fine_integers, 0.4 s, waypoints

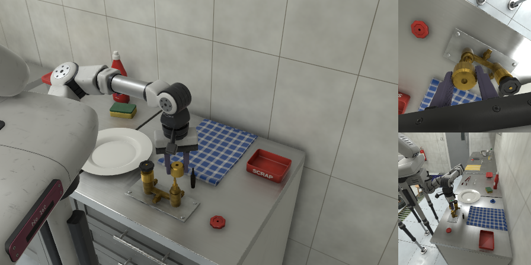R 457 -291 146, 0 -1 -100, -35 94 -1, 37. Base. Camera -333 -499 841, 80 15 -57, 19 -98 1
45736,-29108,14649,-5523,30918,-88,3717,0,0,0

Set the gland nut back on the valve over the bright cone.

45544,-28373,14131,-5719,30923,-16,2723,20,5,-2
